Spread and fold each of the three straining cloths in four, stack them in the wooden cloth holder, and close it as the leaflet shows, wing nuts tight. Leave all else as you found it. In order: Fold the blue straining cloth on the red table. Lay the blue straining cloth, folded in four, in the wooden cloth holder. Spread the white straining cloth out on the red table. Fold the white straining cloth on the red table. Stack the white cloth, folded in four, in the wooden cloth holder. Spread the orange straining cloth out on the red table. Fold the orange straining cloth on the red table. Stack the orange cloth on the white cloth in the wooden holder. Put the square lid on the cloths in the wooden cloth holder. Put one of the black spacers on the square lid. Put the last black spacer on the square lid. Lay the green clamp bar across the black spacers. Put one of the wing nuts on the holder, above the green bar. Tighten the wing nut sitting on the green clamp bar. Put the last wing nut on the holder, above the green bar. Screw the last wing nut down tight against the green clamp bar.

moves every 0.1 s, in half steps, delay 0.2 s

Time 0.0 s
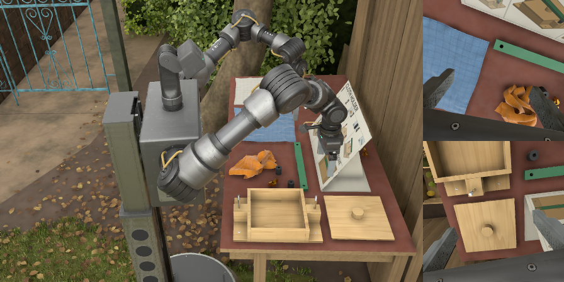C536 R586733532500600500496500600110e540634491 L574745634500600500504500400110e525658667

hold
R500496500 L500496500
R500484500e500486500 L500484500e500486500
R500470500e500470500 L500470500e500468500
R499456499e500456500 L499456499e500456500
R499448499e497450500 L499446499e499452499
R499446499e497452500 L499446499e499452499
R500454500e499456499 L500454500e500456500
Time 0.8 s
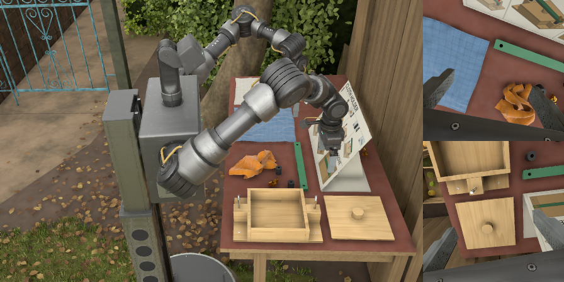C536 R586727532500600500496500600110e540629491 L574740634500600500504500400110e525653667

R500456500e500456500 L500456500e500456500
R500458500e500456500 L500458500e500456500
R500456500e500456500 L500456500e500456500
R500456500e500456500 L499456499e500458500
R500458500e500458500 L499458499e500458500
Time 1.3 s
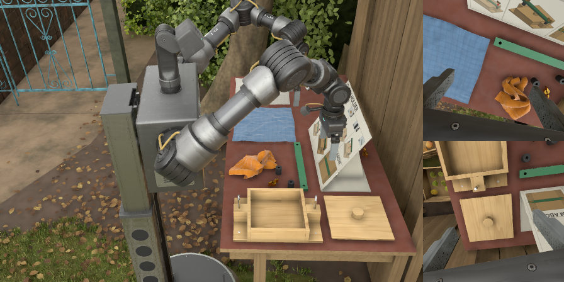C536 R586715532500600500496500600110e539616491 L574727634500600500504500400110e525641667

R500458500e500458500 L500458500e500458500
R500462500e503460500 L500460500e500460500
R500470500e506464500 L500470500e504464501
R499486499 L500486500
hold
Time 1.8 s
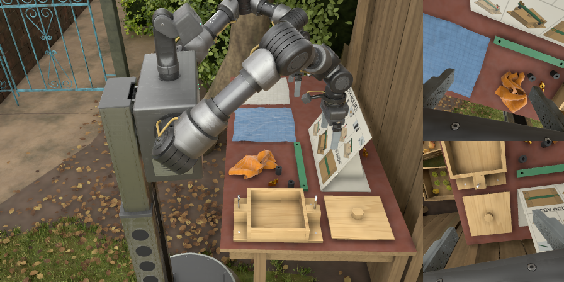C536 R586704532500600500496500600110e540605491 L574716634500600500504500400110e525630667

hold
hold
hold
L499498499
B500500503
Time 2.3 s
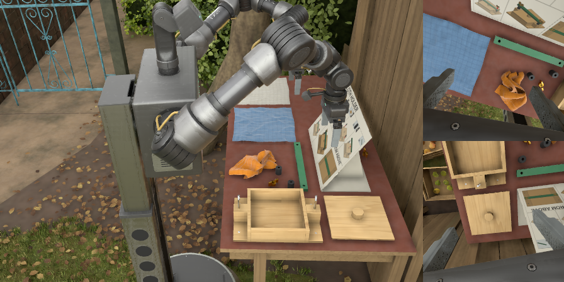C536 R586702532500600500496500600110e540603491 L574714634500600500504500400110e525627667

B500500508
B500500516
B500500524
R499498504 L497500503 B500500532
B500500538
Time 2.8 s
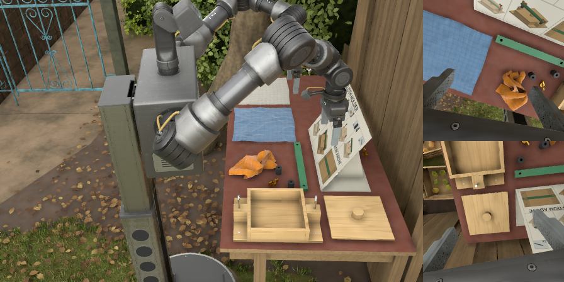C536 R586702535500600500494500600110e541603493 L572714637500600500506500400110e522627669

B500500544
L499498501 B500500550
R500500500 B500500556
R499500501 B500500561
B500500566
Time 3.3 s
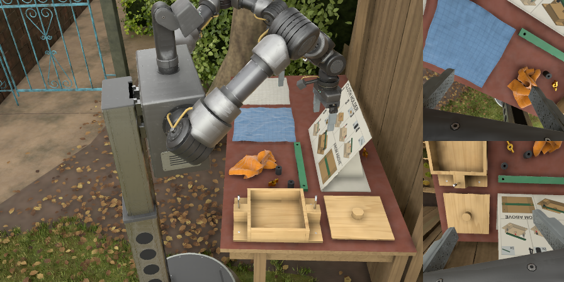C536 R585702556500600500479500598110e547603508 L556714654500600500521500402110e502627678

B500500571
R499498501 L496500502 B500500575
B500500579
B500500581
B500500583
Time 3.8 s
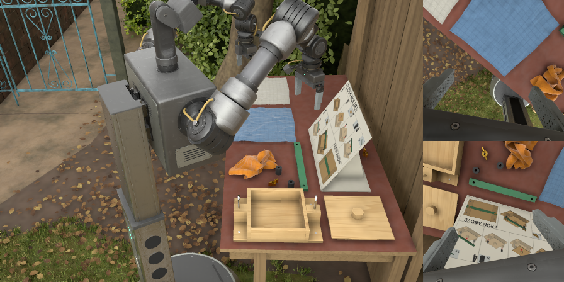C536 R576702589500600500456500590110e551603533 L523714678500600500544500410110e465627687

B500500585
B500500585
B500500586
B500500586
B500500585
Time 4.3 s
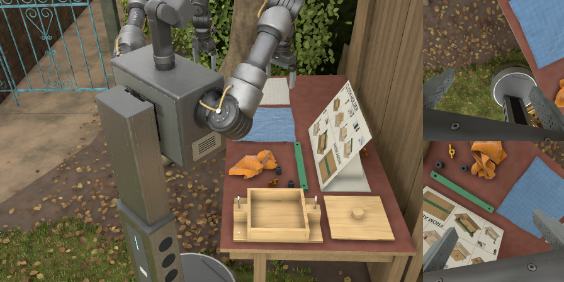C536 R554702626500600500430500572110e548603565 L477714694500600500570500428110e419627685

B500500582
B500500580
B500500577
B500500574
B500500569
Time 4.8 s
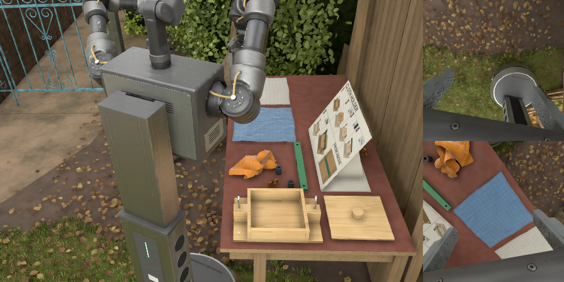C536 R522702654500600500412500547110e535603594 L428714695500600500588500453110e375627669

B500500565
B500500560
L503498500 B500500555
B500500547
B500500541
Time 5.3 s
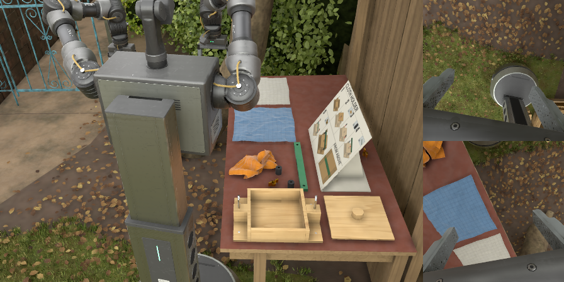C536 R491702669500600500403500523110e518603614 L389714685500600500597500477110e344627646

R504500498 L503500500 B500500535
L503500500 B500500528
B500500521
L504498501 B500500514
R503500500
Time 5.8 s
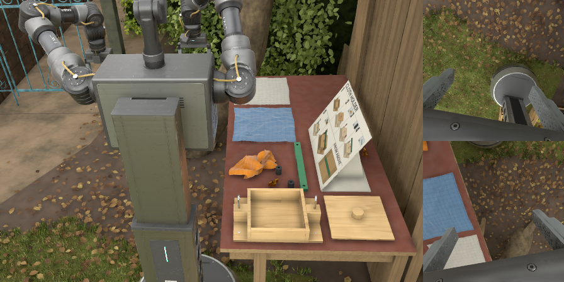C536 R471702674500600500400500509110e506603624 L368714675500600500600500491110e330627630

hold
L503500500
hold
hold
hold
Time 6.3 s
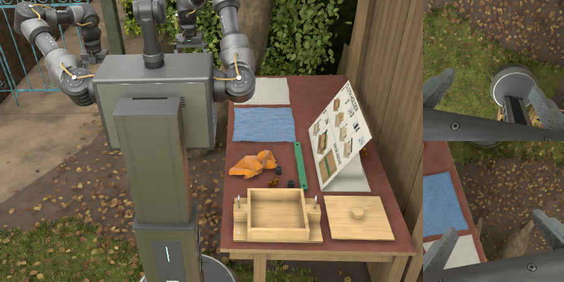C536 R468702675500600500400500506110e504603625 L365714673500600500600500494110e328627627

B501500500
B504500500
B510500501
B517500502
B524500502
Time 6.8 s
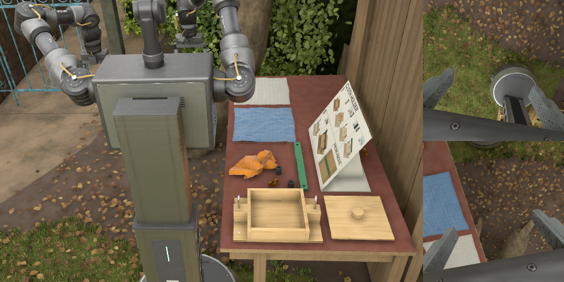C536 R468702675500600500400500506110e504603626 L365714673500600500600500494110e328627628

B530500502
B536500503
B541500503
B545500504
B550500504
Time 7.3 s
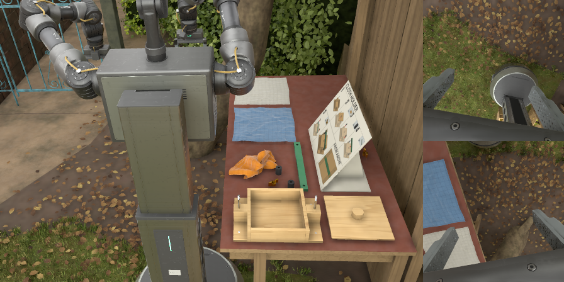C536 R468702689500600500400500506110e505603640 L365714686500600500600500494110e328627641

B555500504
B559500504
B563500505
B566501506
B569501506
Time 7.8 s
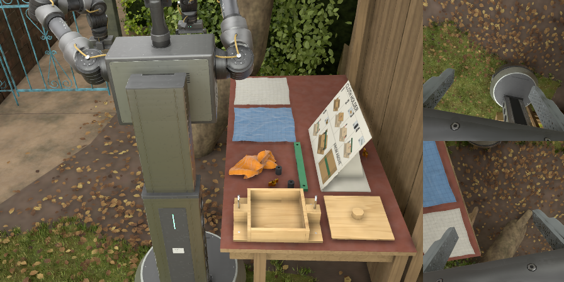C536 R468702716500600500400500504110e505603668 L365714713500600500600500496110e328627667

B570500504
B571500503
B572500505
B573501506
B573500505
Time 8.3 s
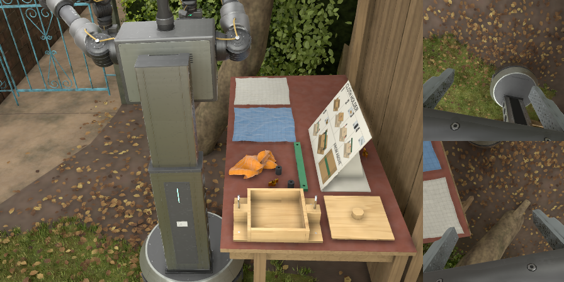C536 R466702753500600500400500502110e504603706 L363714748500600500600500497110e328627701

B571500505
B569500505
B568501506
B566501505
B562500504
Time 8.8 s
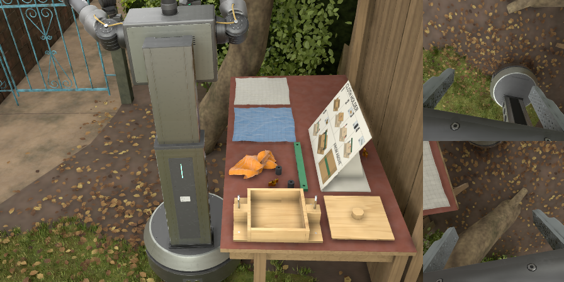C536 R464702792500600500400500500110e503603745 L361714785500600500600500499110e327627737

B558500503
B555500504
B550500504
B545500503
B539500503
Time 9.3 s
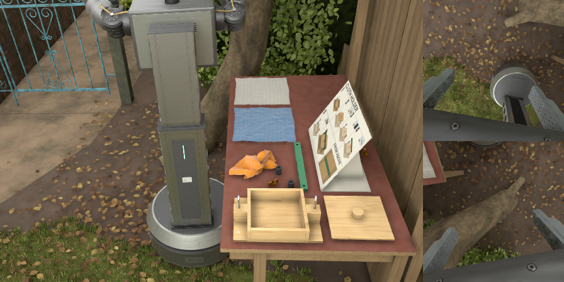C536 R461702825500600500400500499110e501603779 L359714816500600500600500501110e325627768

B534500503
B529500502
B522500502
B516500501
B510500501
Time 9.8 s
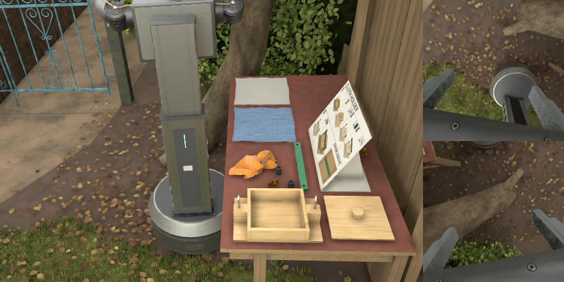C536 R460702846500600500400500498110e500603799 L357714836500600500600500502110e324627787

B504500499
B500500493
B500500482
B500500469
R506502503 L507500504 B500500458
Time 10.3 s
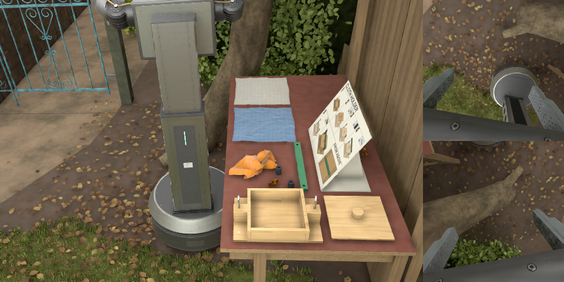C536 R460702850500600500400500498110e500603804 L357714840500600500600500502110e324627792

R507502504 B500500449
B500500440
R503498497 L501498499 B500500432
B500500426
R503500497 B500500423
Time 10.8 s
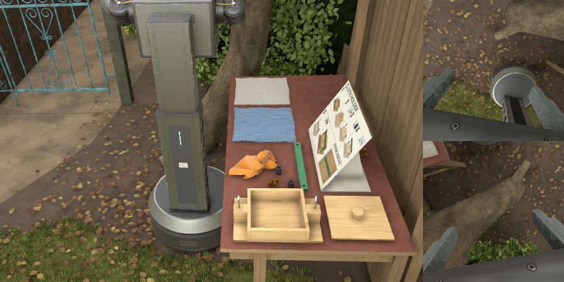C536 R482702847500600500401500514110e514603795 L380714854500600500599500486110e339627811

L503500500 B500500421
B500500421
B500500423
B500500426
B500500432
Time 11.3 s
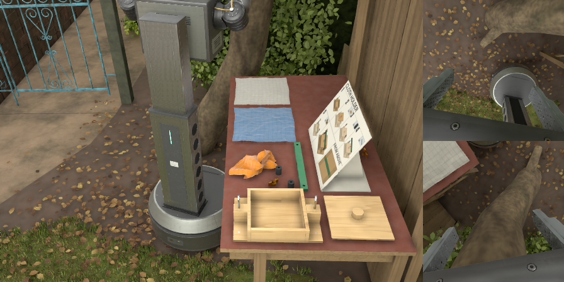C536 R519702833500600500409500541110e535603774 L423714868500600500591500458110e371627839

B500500439
B500500448
B500500458
R496498502 L496500502 B500500469
B500500480
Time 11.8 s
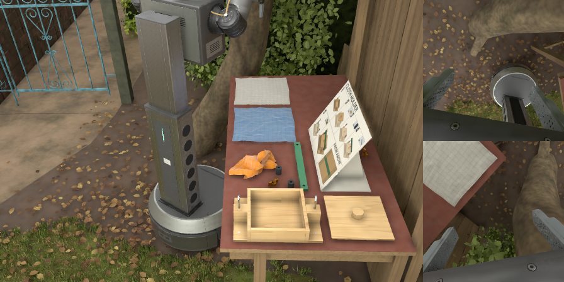C536 R546702812500600500422500562110e547603752 L461714871500600500578500438110e404627855

hold
R497500503 L494500500 B500500498
B500500499
B500500496
B500500494
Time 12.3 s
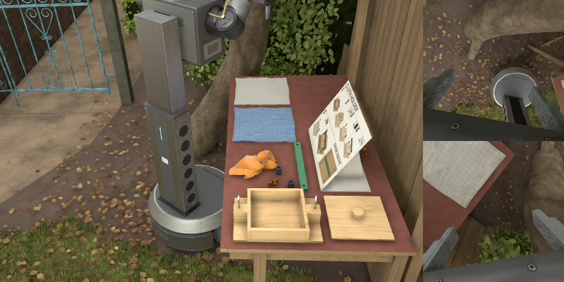C536 R552702806500600500426500567110e549603745 L471714870500600500574500433110e413627858

L504498498 B500500492
B500500491
B500500489
B500500488
B500500486
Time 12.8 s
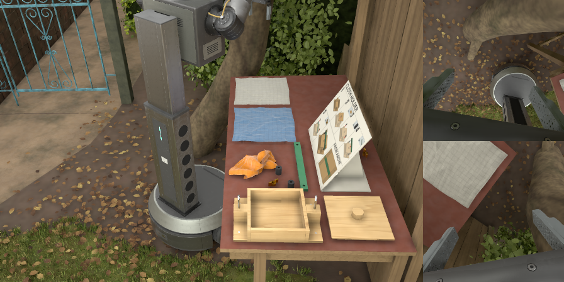C536 R554702804500600500428500569110e550603743 L475714869500600500572500431110e417627859

B500500486
B500500485
B500500484
B500500483
B500500482
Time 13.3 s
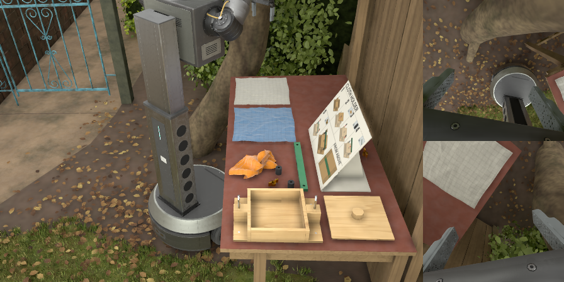C536 R559702799500600500431500572110e551603738 L482714868500600500569500427110e424627860

B500500482
B500500482
B500500482
B500500483
B500500483
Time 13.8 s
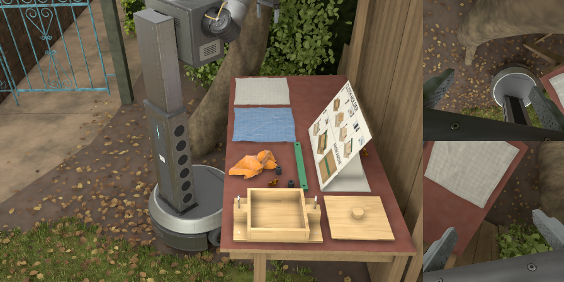C536 R564702792500600500436500577110e553603732 L492714866500600500564500423110e434627862

B500500483
B500500483
B500500485
B500500486
B500500487
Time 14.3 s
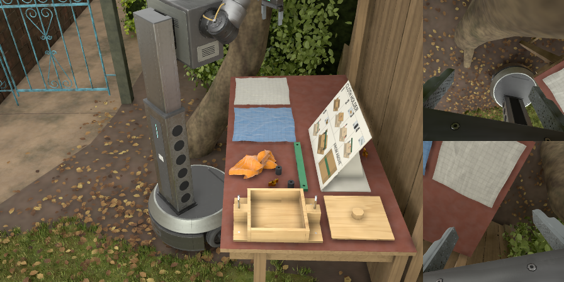C536 R569702784500600500441500581110e554603725 L502714863500600500559500419110e443627862

B500500488
B500500489
B500500490
B500500492
B500500494
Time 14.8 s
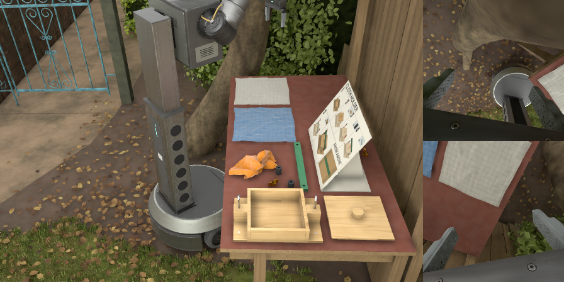C536 R572702779500600500445500583110e554603720 L509714860500600500555500416110e450627863

B500500496
hold
hold
B500500499
B500500497
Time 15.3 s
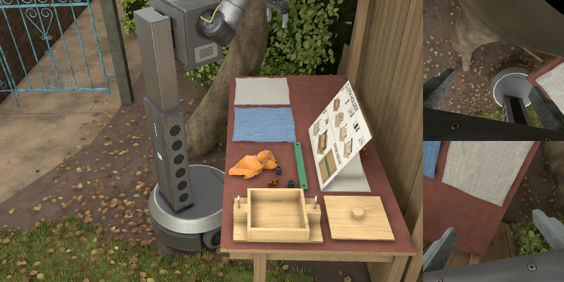C536 R573702776500600500447500585110e555603718 L512714859500600500553500415110e453627863

B500500495
B500500494
B500500493
B500500493
B500500492
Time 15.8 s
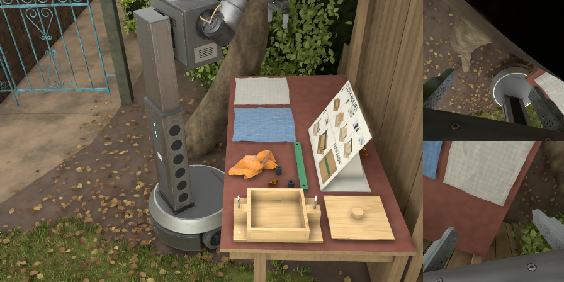C536 R574702774500600500448500585110e555603717 L514714858500600500552500415110e455627863

B500500492
B500500492
B500500493
B500500493
B500500495
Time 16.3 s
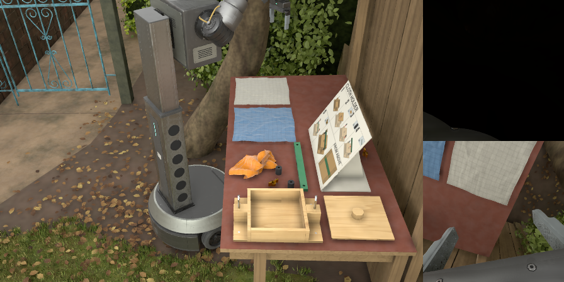C536 R576702771500600500450500587110e555603714 L518714856500600500550500413110e459627862

B500500497
B500500498
hold
hold
L501500499500500500500
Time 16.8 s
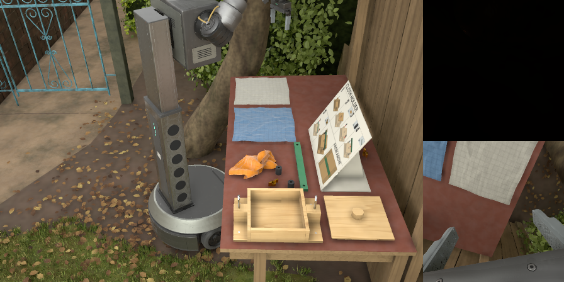C536 R577702769500600500452500587110e555603712 L520714855500600500548500413110e462628862

hold
hold
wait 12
R500500497500502500500 L500500497500502500500
R498506490500508500500 L502504486500508500500
R497514477500516500494 L503510470500516500494
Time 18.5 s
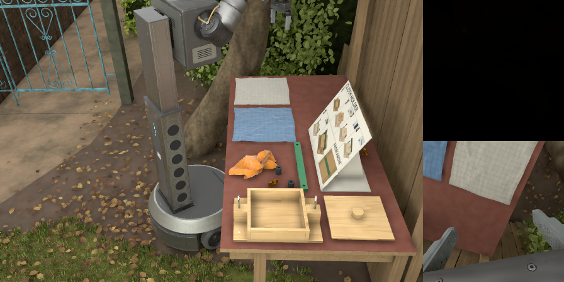C536 R577702769500600500452500587110e555603712 L520714855501600500549500413110e461628862

R495522465500526500500 L506514453500526500500
R493526455500532500495 L510518440500532500492
R493530452500536500500e536510462 L510520435500536500500
R493530449500536500496e546520458 L510520435500536500496
R492530451500536500500e548526455 L508520436500536500500
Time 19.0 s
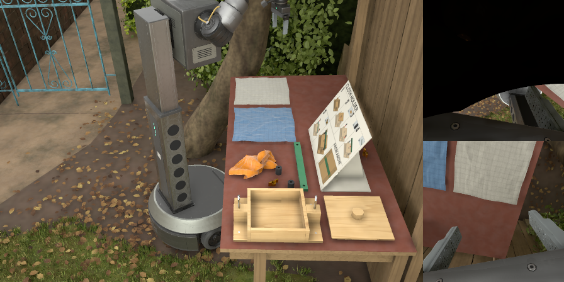C536 R576706763500600500467500594100e558603708 L521717846501600500533500406100e465628862

R493530452500536500495e547528456 L510520435500536500495
R493530452500536500500e546532458 L508520436500536500500
R493530452500536500496e544534456 L510520435500536500496
R493530452500536500500e534530461 L508520436499536501500
R493530452500536500496e529524464 L508520436499536501496
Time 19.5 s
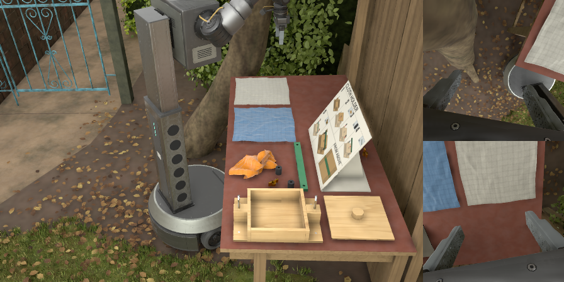C536 R574714750500600500500500600091e570610696 L524722830501600500501500400090e475629858

R492530454500536500500e530528462 L508520436500536500500
R490530452500536500496e533536460 L508520436500536500496
R490530452500536500500e529534461 L508520436500536500500
R493530452500536500496 L510520435500536500496
R493530452499534501500 L508520436500536500500
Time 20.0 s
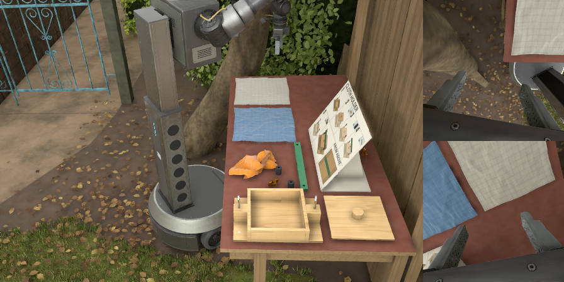C536 R572722738500600500532500595079e579618686 L526728813500600500468500405078e487630851

R493530452499536501496 L508520436499536499496e547506459
R492528454500536500500 L508520436499536499500
R492528454500536500495 L508518436500536500495
R492530451500536500500e517532461 L508518436500536500500
R492532451500536500496e517534461 L508520436500536500496
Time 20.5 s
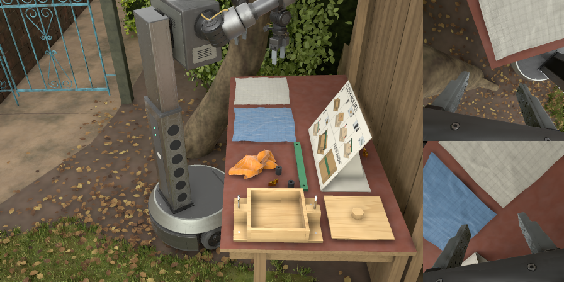C536 R570730725500600500561500580071e584624677 L528733796500600500440500420070e500632841

R493530452500534500500e517540459 L508522436500536500500
R493528455500534500500e517544456 L510520438500534500500
R493522463500528500500e513536463 L507514452500528500500
R495516473500520500500 L505510466499520501500
R497508489 L502504483
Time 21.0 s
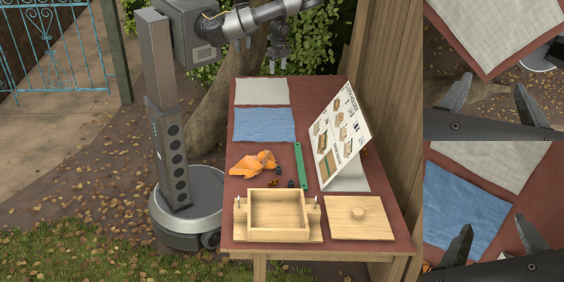C536 R568738713500600500583500556062e589634667 L531738780500600500417500444061e511636828

R499502499 L498502496
hold
hold
hold
B500500497
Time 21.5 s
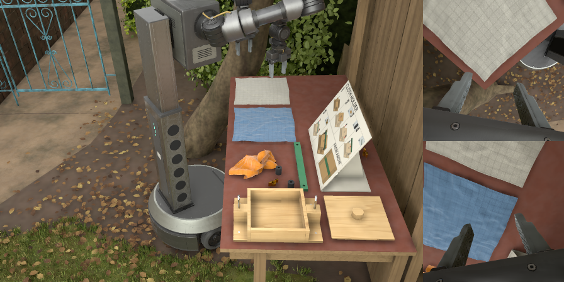C536 R568740710500600500587500549062e589637663 L531740775500600500413500451061e514637824

B500500488
L500500500 B500500474
R500500497500502500500 B500500459
L503500494501502499500 B500500447
B500500438
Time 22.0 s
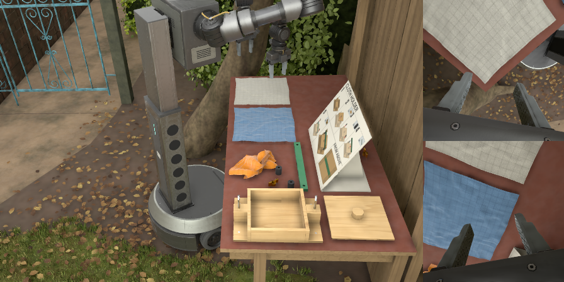C536 R567740706500600500589500546062e588637659 L533740773500600500411500454061e518637822

R498500496 B500500431
B500500427
B500500425
B500500424
B500500427
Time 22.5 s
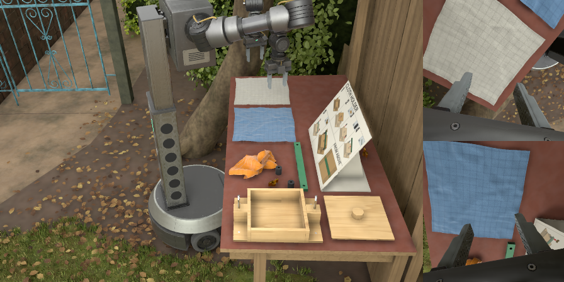C536 R563740678500600500597500523062e571637628 L545740751500600500403500477061e541637803

B500500432
B500500442
B500500452
B500500464
B500500477
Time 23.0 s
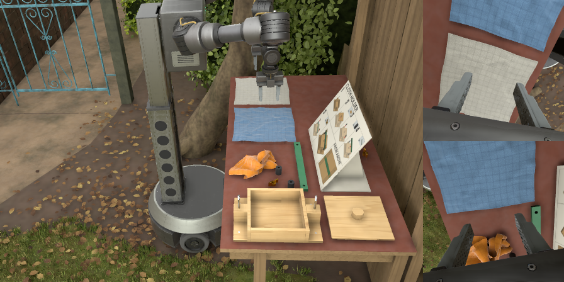C536 R550740651500600500600500497062e546637600 L552740726500600500400500503061e562637777

R503500503 L500500503 B500500490
R503500503
hold
L500498503
hold
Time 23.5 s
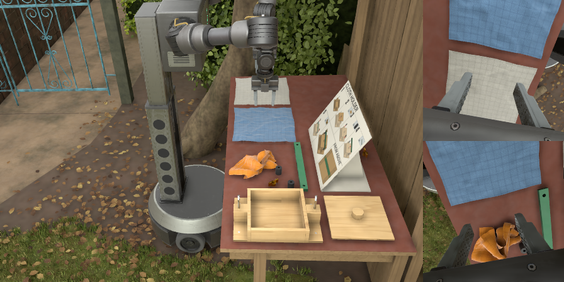C536 R545740644500600500599500490062e537637593 L552740718500600500401500510061e566637768

hold
hold
R500526503500500500497 L498526493500500500497
R502556507500498500496 L498556484500498500500
R503586508e524588504 L495586476
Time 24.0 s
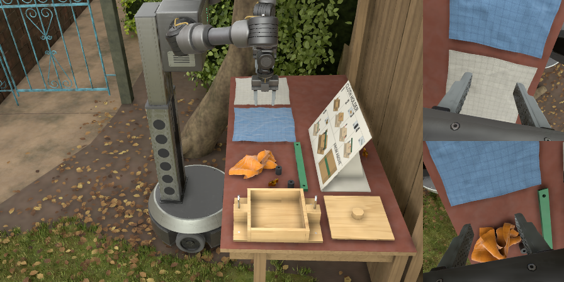C536 R545740644500600500599500490062e537637594 L552739719500600500401500510061e566637768

R504600507500498500500e523602505 L495602470500498500500
R502604507500498500500 L494604469500498500500
R502596507 L494596472500498500497
R500586508500498500497 L494586478
R500576508 L495578482499498499500e494562475
